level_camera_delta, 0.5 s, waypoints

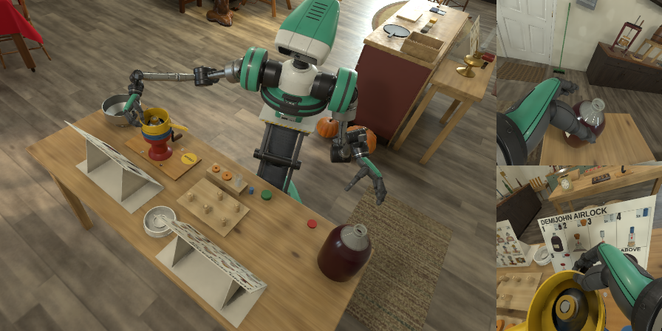R -404 945 1062, 57 65 -50, -73 13 -67, 0, tips 14 40 124, 23 52 124, 5 53 125, -10 43 56, -22 41 51. L 490 842 645, -36 59 -72, -89 0 45, 96, tips 15 12 123, 21 -106 124, 4 -106 125, -13 -107 122, -28 -104 102. Base. Camera 1182, 7 74 67, 100 -9 0

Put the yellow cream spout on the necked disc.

R500502500494500508500t505529485i497488494m501484491r500500500l501499501 L500500500 B500500500
